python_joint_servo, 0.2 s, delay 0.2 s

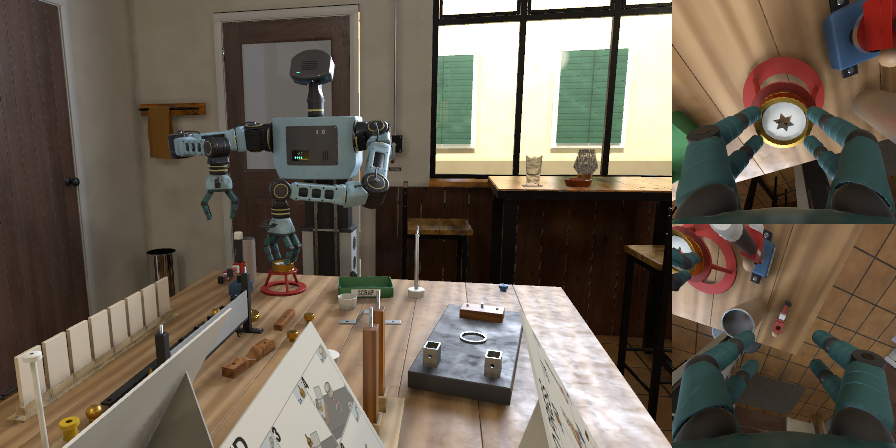R joints 79 66 -82 123 -95 91 -57, 400 -239 234, 0 0 -100, 41 -91 0, 59, tips 19 -38 131, 19 37 131, -19 38 131, -19 -38 131. L joints 49 10 -69 85 -131 97 -45, 433 -16 104, 0 0 -100, -35 -94 0, 47, tips 19 31 131, 19 -32 131, -19 -32 131, -19 31 131. Torso joints 791. Base. Camera 1966 551 514, -95 -24 -18, -24 97 -1
right.servo_j([1.376, 1.146, -1.435, 2.145, -1.663, 1.581, -0.995])
right.gripper.move(0.059)
right.move_thumb(0.019, -0.038, 0.131)
right.move_index(0.019, 0.037, 0.131)
right.move_middle(-0.019, 0.038, 0.131)
right.move_ring(-0.019, -0.038, 0.131)
left.servo_j([0.856, 0.167, -1.198, 1.492, -2.294, 1.689, -0.790])
left.gripper.move(0.047)
left.move_thumb(0.019, 0.031, 0.131)
left.move_index(0.019, -0.032, 0.131)
left.move_middle(-0.019, -0.032, 0.131)
left.move_ring(-0.019, 0.031, 0.131)
torso.move(0.791)
base.move(0.000, 0.000, 0.000)

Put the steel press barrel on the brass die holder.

right.servo_j([1.368, 1.129, -1.442, 2.153, -1.674, 1.575, -1.005])
right.move_index(0.019, 0.038, 0.131)
left.servo_j([0.865, 0.176, -1.189, 1.519, -2.282, 1.712, -0.781])
left.gripper.move(0.048)
left.move_index(0.019, -0.033, 0.131)
left.move_middle(-0.019, -0.033, 0.131)
left.move_ring(-0.019, 0.032, 0.131)
